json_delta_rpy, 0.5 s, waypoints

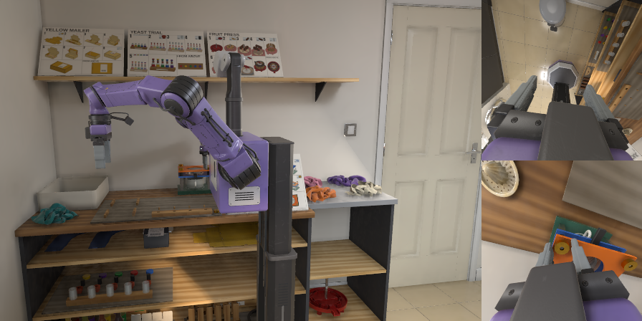R 73 -768 1013, 0 0 -100, 88 47 0, 37. L 499 97 1208, 0 0 -100, 0 -100 0, 94. Base. Camera 273 1319 1417, -18 -97 -17, -98 18 0

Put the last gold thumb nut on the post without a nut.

{"right": {"position": {"x": 57.7, "y": 58.7, "z": 29.4}, "rotation": {"roll": 1.9, "pitch": 1.5, "yaw": 6.2}, "grip": 0.45}, "left": {"position": {"x": 0.9, "y": 0.7, "z": 0.2}}, "base": {"forward": 0.3, "left": 0.1, "turn_left": 0.0}}
